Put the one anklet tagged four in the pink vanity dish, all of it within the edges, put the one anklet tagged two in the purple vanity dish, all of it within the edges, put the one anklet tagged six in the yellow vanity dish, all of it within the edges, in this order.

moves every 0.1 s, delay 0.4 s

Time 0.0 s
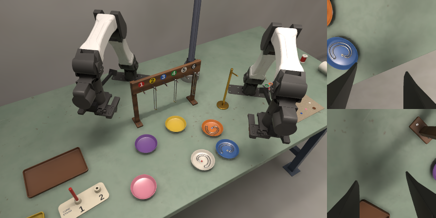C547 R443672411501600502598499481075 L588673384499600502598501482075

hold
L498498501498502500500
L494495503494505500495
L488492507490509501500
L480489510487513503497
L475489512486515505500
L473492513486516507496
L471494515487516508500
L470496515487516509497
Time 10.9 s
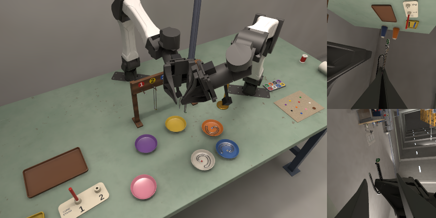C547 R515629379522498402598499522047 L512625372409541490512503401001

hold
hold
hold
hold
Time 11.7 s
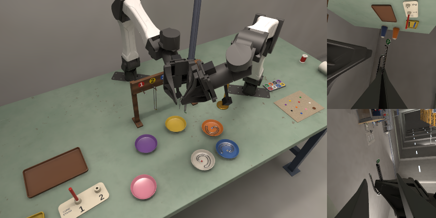C547 R515629379522498402598499522047 L512625372409541490512503401001

hold
hold
hold
hold
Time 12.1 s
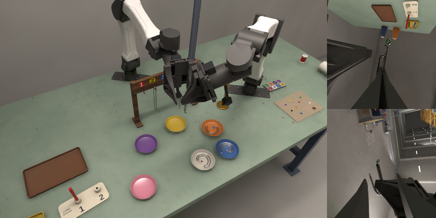C547 R515629379522498402598499522047 L512625372409541490512502401001

R504510495502498502495
R504510489502498502488
R505508482
R502502476500500501497
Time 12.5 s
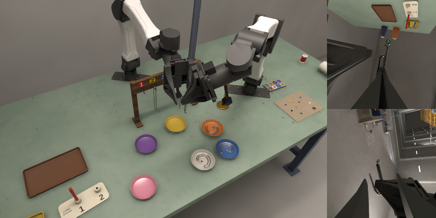C547 R515629379522498402598499522047 L512625372409541490512502401001

R501498478
R501498484499500500468
hold
R501502494
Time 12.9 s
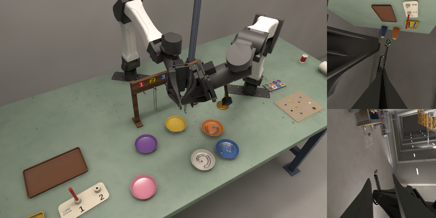C547 R517632373523500403597499523032 L512625372409541490512502401001

L501503495
hold
L501502495499499499500
hold
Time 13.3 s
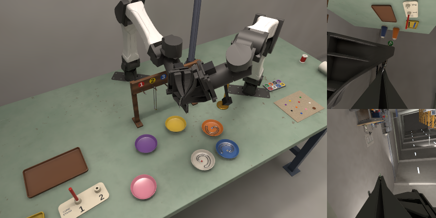C547 R517631371523499403597499523001 L512625372409541490512503401001

hold
hold
hold
L500500500500500500500
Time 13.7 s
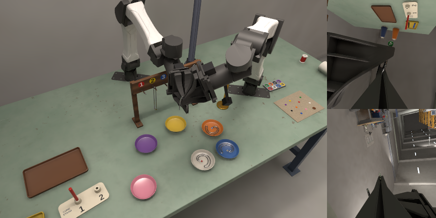C547 R517631371523499403597499523001 L512625372410542490513502401001

hold
hold
hold
hold
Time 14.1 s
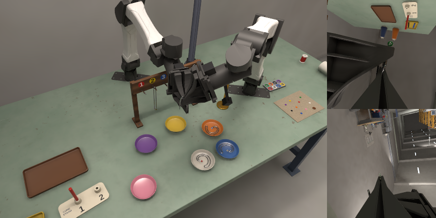C547 R517631371523499403597499523001 L512625372410542490512503401001

L500500499500500500512
hold
L500500500
hold
